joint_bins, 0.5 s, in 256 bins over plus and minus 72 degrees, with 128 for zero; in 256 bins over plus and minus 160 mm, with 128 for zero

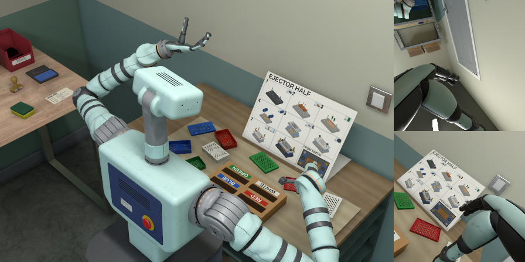R joints 18 61 -13 131 67 -64 58, 447 -212 202, 26 33 -91, 91 24 35, 81, tips 13 -10 103, 18 89 104, 3 90 105. L joints 27 77 11 126 -29 8 -9, 414 244 604, 59 -18 79, -4 97 25, 81, tips 13 10 103, 18 -89 104, 3 -90 105. Torso joints 332. Base. Camera -638 -813 1353, 55 56 -62, 70 -71 -2

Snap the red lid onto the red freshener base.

128 128 128 128 128 128 128 255 128 128 128 128 128 128 128 128 128 133 106 94 115 212 48 165 255 128 128 128 128 128 128 128 128 128 128 128 128 128
